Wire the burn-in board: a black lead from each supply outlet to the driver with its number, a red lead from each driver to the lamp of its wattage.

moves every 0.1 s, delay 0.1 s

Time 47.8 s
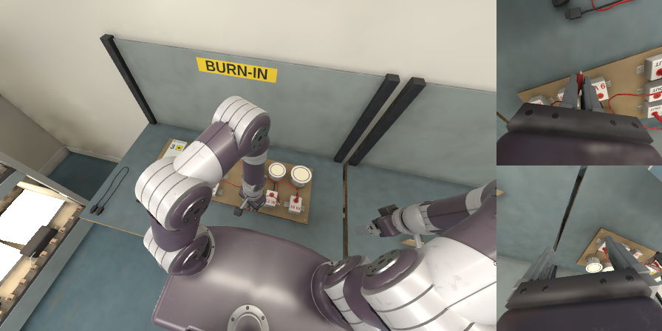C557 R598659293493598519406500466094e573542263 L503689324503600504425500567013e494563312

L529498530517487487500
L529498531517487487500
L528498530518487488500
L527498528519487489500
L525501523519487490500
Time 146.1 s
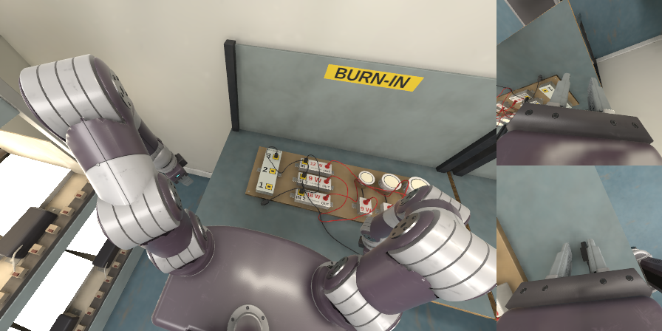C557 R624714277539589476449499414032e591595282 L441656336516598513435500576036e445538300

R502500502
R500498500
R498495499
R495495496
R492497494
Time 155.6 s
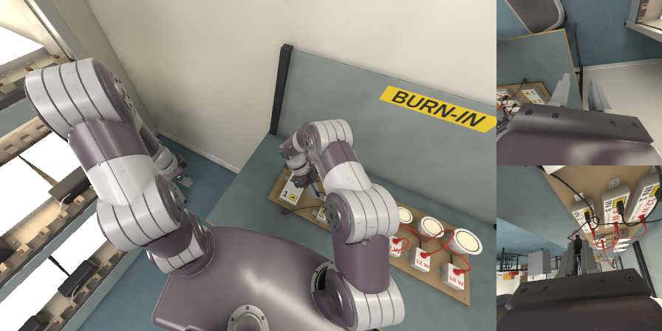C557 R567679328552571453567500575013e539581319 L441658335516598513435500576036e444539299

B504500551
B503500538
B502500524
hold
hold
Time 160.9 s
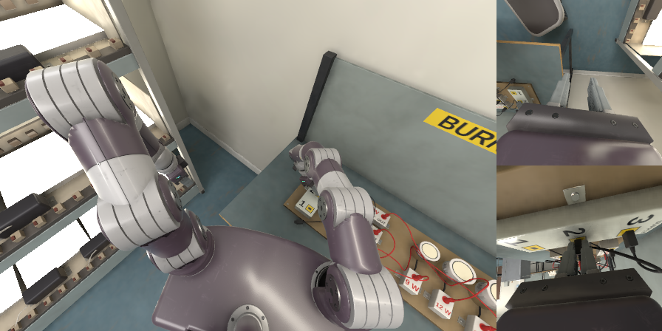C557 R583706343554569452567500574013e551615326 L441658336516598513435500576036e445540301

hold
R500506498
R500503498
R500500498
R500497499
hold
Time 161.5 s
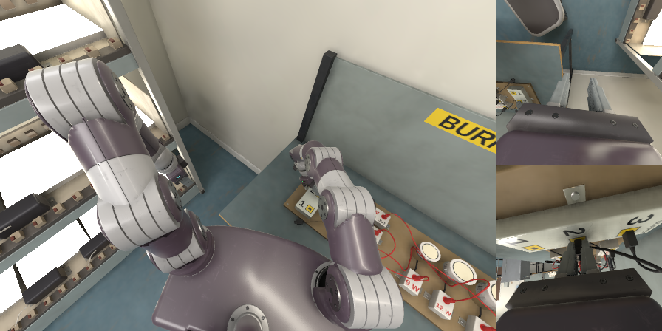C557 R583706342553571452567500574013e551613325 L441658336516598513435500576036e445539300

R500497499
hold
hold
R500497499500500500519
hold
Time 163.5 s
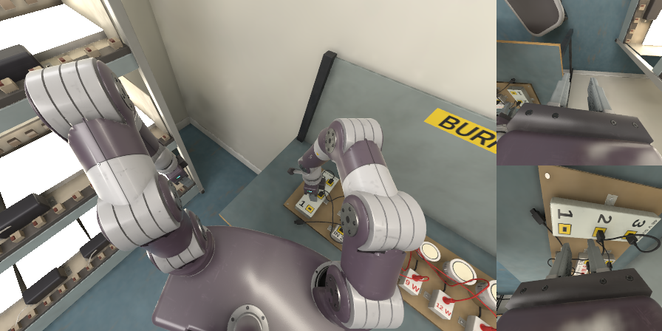C557 R569692331526596491533499594032e552572311 L441658336516598513435500576036e445539300

R483501467505484520500
R484502467504485520500
R486507471503486519500
R488513477501487518500
R491519484500490513500
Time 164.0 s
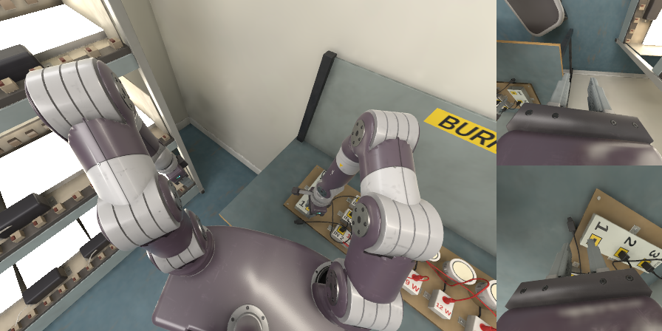C557 R560695316492600501506500600032e564568313 L441658336516598513435500576036e445539301

R496522492500495508500
R499513496
R499503497500499501500
hold
hold
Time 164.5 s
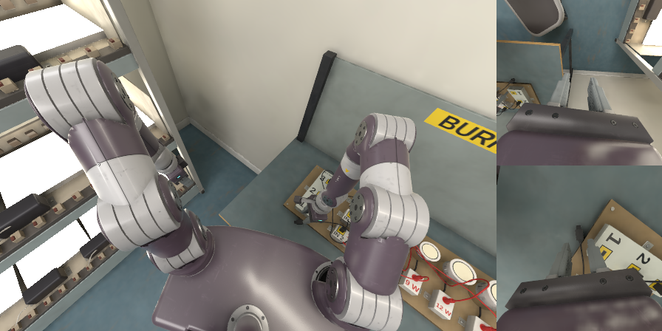C557 R558701314485599500500500600032e568575316 L441658336516598513435500576036e445539300

R499499501501502507500
R498498501501503515500
R497498499500503518500
R497498498500503516500
R497498498500502510500
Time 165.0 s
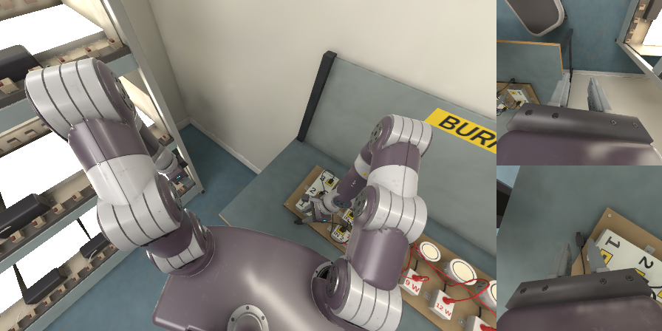C557 R557701314465594502505500600032e577577316 L441658336516598513435500576036e445539300

hold
R499499499
hold
R500501499500500499492
R499510499500499498500
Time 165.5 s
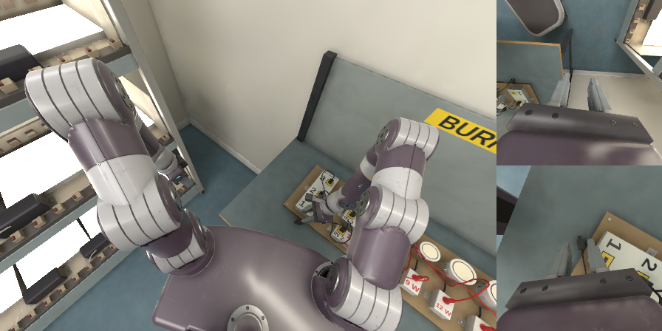C557 R557701314460592502506500600032e581578315 L441658336516598513435500576036e445539300

R497520499500499496500
R497525499500500494500
R498524500501500493500
R499522499501500494500
R500518499500500496500
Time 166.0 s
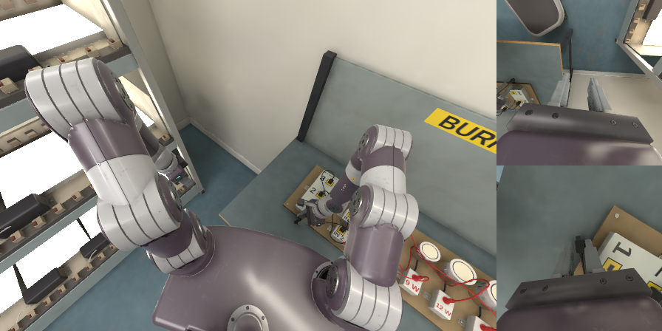C557 R555714314469595502505500600024e576589320 L441658336516598513435500576036e445539300

R500512499
R500505500
hold
hold
R500500499500500500491
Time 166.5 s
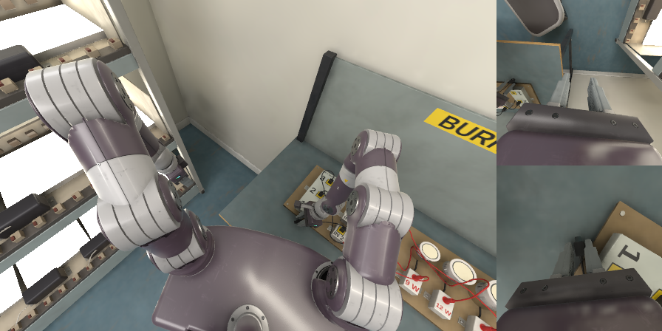C557 R555717314470596501505500600024e575593321 L441658336516598513435500576036e445539301

hold
hold
hold
R500500500501500500495
R500499500
R500499499500500500500
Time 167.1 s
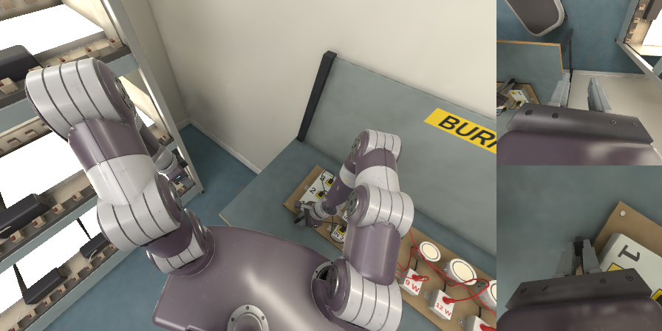C557 R555717314470595502505500600018e575593321 L441658336516598513435500576036e445539301

R498499497
R496499494
R493499491
R492499490
R493500491
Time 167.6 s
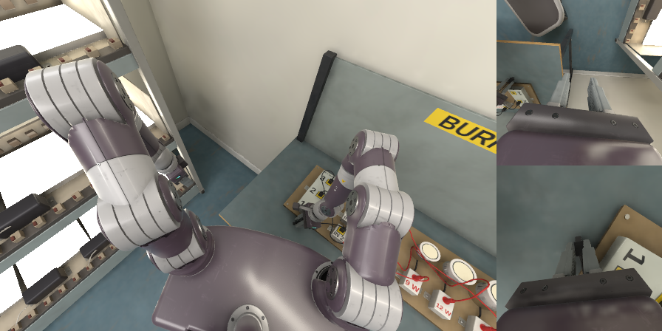C557 R553717311470596502505500600018e573593320 L441658336516598513435500576036e445539300

R495500493
R498500496
hold
hold
R500500498500500499510
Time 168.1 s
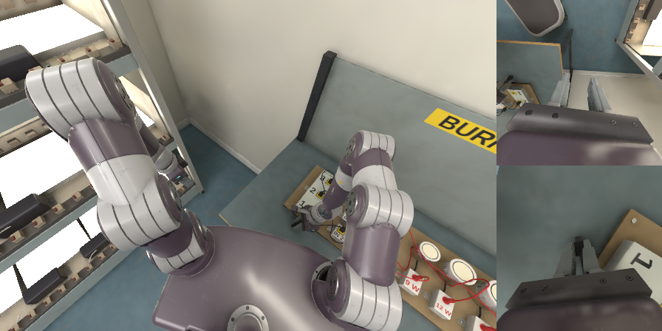C557 R551717309470595502505500600018e572593320 L441658336516598513435500576036e445539300

R500500498500500499508
hold
hold
R500500500500500504500
R500500500501500512500
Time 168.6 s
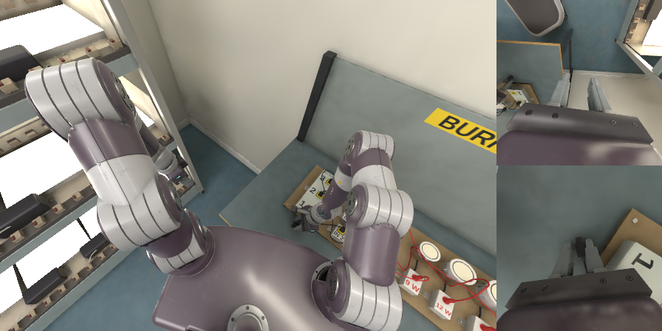C557 R551717309469595502505500600026e573594320 L441658336516598513435500576036e445539300

R501501499501500517500
R502502499501500519500
R502502499501500519500
R502502499501500518500
R502502498501500515500
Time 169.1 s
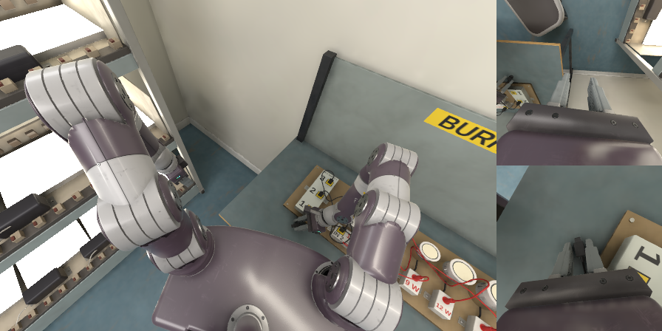C557 R552719310439579504505500600026e592604315 L441658336516598513435500576036e445539300

R501502498500499510500
R500502499500499505500
hold
hold
R499501500500500499474
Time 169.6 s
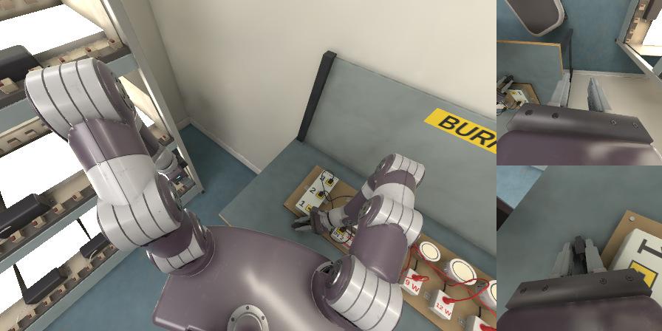C557 R553719309431573503505500600026e596608313 L441658336516598513435500576036e445539301

hold
R499501499
hold
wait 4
R499498499
R499486499
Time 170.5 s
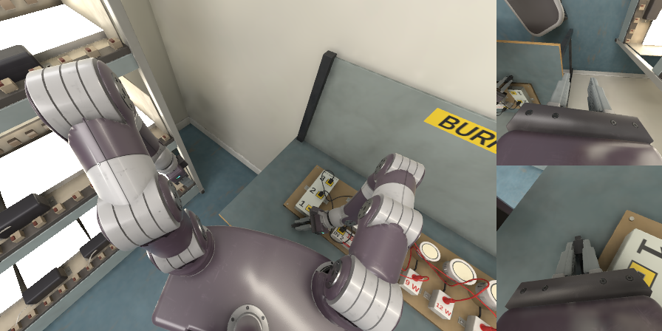C557 R552719309432573503505500600018e596608313 L441658336516598513435500576036e445539301

R500473499501498500500
R500470497500489498500
R501474496500480495500
R502476497501477491500
R503477498502477488500
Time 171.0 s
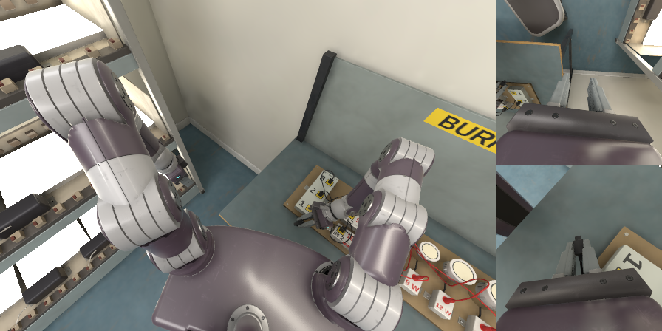C557 R553705309439578489481499598018e589590315 L441658336516598513435500576036e445539301

R505477499504478485500
R505478500506480484500
R506479502508482483500
R508480505510484482500
R509482508512486481500
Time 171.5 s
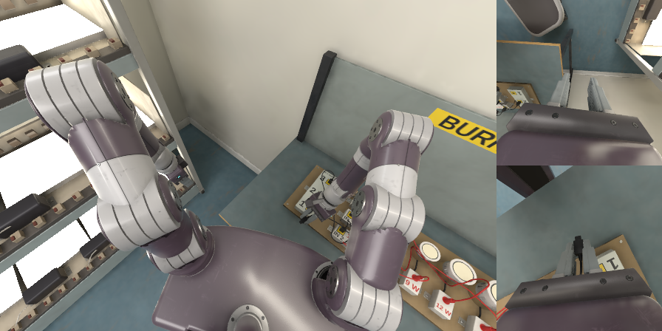C557 R557693310472595484447499585018e572569315 L441658336516598513435500576036e445539300

R510485511513488481500
R510490513512491484500
R510495512511493486500
R510498511510494487500
R511499514512494486500
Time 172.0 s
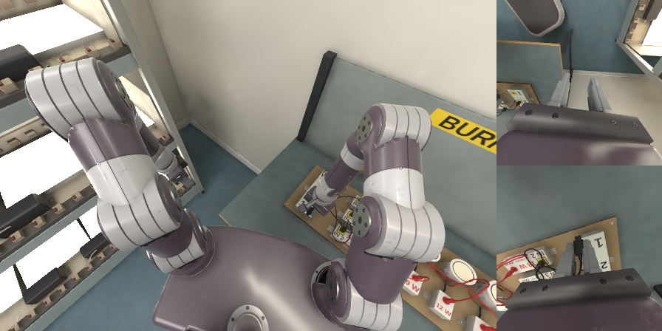C557 R563689318503600503434500575018e559562305 L441658336516598513435500576036e445539300

R513500521516494484500
R512504519517495482500
R510510513518496481500
R506513504518497483500
R502512496517497485500
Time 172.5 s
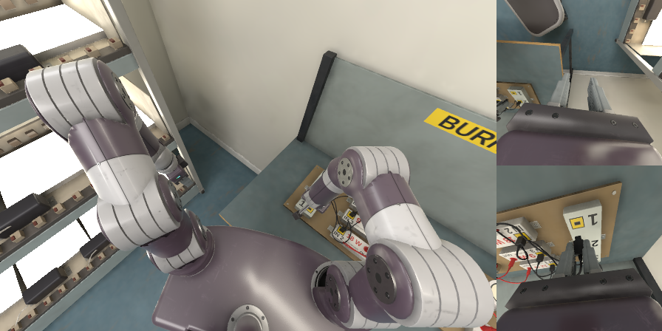C557 R568692326533588534427500569018e549574289 L441658336516598513435500576036e445539301

R501515494512498490500e486527499
R500519496506499496500e492524511
R500515498502500499500
R500506499
R501501498
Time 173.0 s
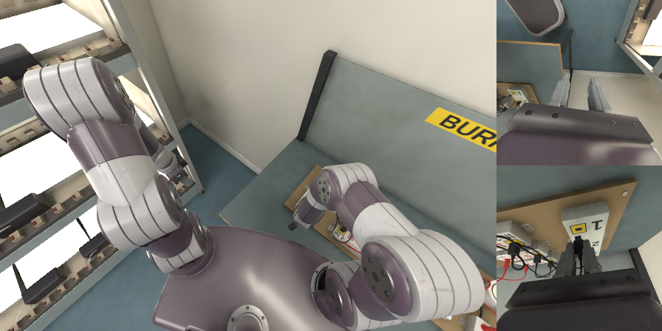C557 R568698325540580545426500567018e545583291 L441657336516598513435500576036e445539300

hold
hold
R499503501502500497500
R498507502505500495500
R499509500e492514508
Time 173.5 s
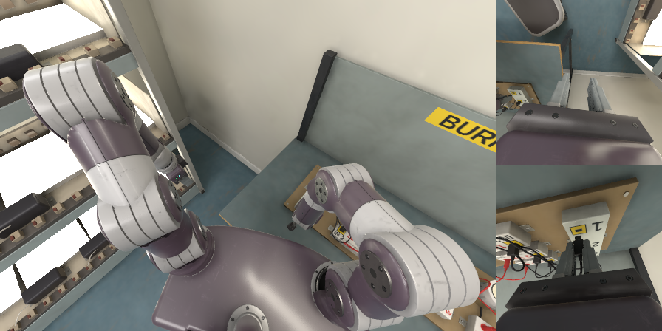C557 R568700326543577547426500567018e543587292 L441657336516598513435500576036e445539300

R500508499e497510510
R500508499e498508507 Le500500501
R501508499e499508506
hold
R500502498500500500500
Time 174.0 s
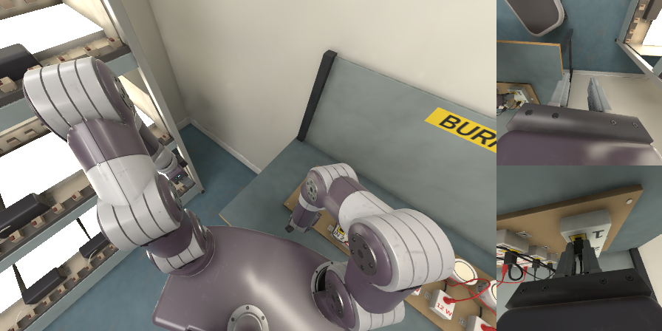C557 R568704326544576549426500567018e542591295 L441657336516598513435500576036e445539300

hold
hold
R500504499
R500508499
R500510499e500509508
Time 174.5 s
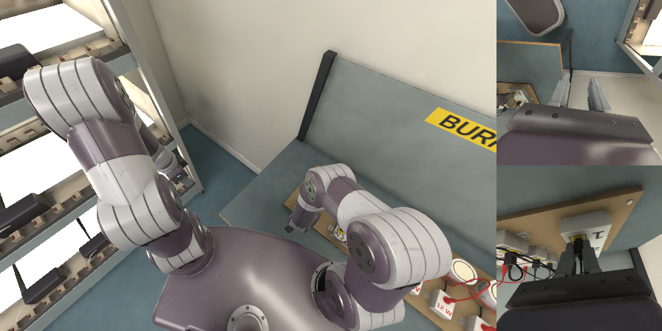C557 R568704327545575549426500567018e542592296 L441657336516598513435500576036e445539301

R501512500e500509510
hold
R501511499
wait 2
R502511500
R503512501
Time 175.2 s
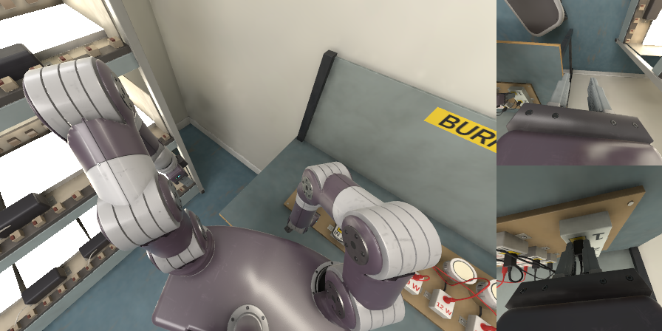C557 R568705327546574550426500568018e541593299 L441657336516598513435500576036e446539301

R503511501
hold
hold
hold
R502506500
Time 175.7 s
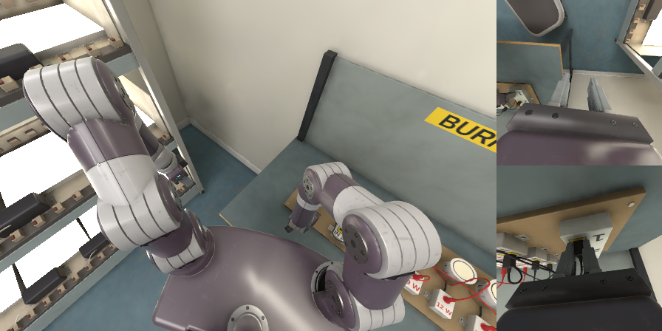C557 R568706327545574550426500567018e542594299 L441657336516598513435500576036e446539301

R502504500
R501501500
R501498499
hold
R501497499
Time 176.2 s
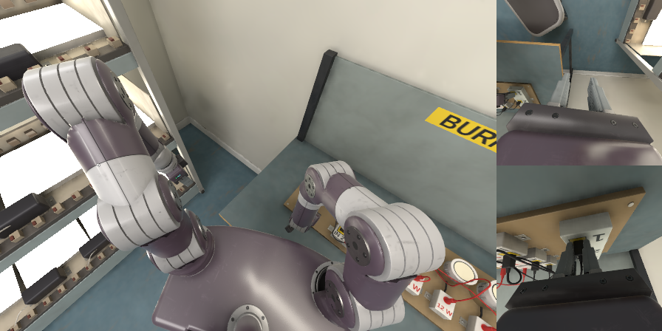C557 R568705326543576548426500567018e542592298 L441657336516598513435500576036e445539300

hold
hold
R501497499501500499522
hold
hold
hold
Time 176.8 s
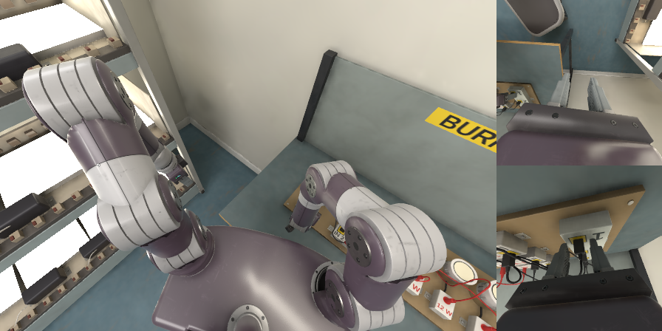C557 R568705327544576549426500567040e542592298 L441657336516598513435500576036e445539300

hold
hold
R498494496
R495482492
R497474495495498500500
R503472505488495499500
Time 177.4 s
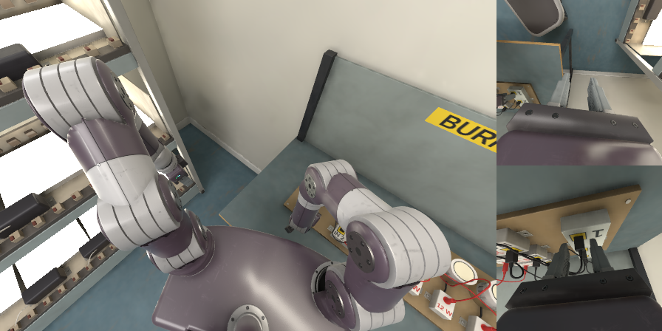C557 R567700325543576548426501567040e541584296 L441657336516598513435500576036e445539300

R510473507483492499500
R516474498480489500500
R521475487481486502500
R523475478482485504500
R523476472484484505500
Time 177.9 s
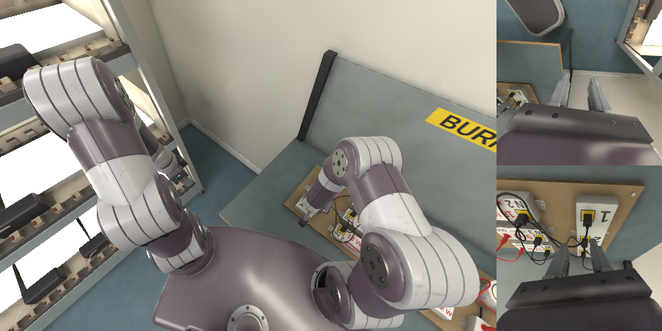C557 R573687324536588531415517550040e551567295 L441657336516598513435501576036e445539300

R522476470487482506500
R521476469489481507500
R521475468491480507500
R522475468493479508500
R521476469495478508500
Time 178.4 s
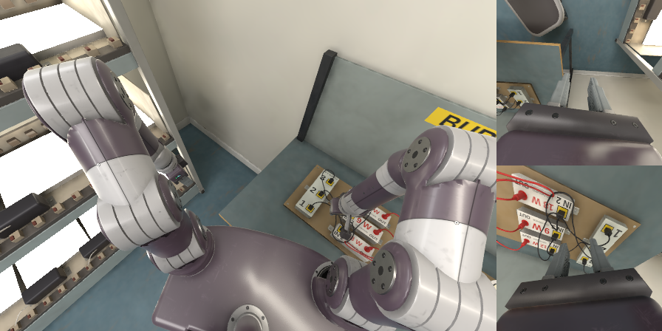C557 R585672307514597518401513509040e568548276 L441657336516598513435500576036e445539300

R522476471498478507500e501492459 Le500500501
R521477476500480506500e507490475
R519480484501482505500e509491487
R517485489502485504500e509493492
R511490493502490502500e506496496
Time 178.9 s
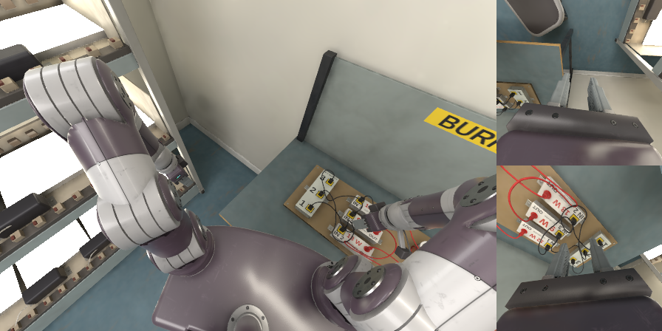C557 R596660295495598519404501472040e570544262 L441658336516598513435500576036e445539301

R505495497
hold
R500500499
hold
hold
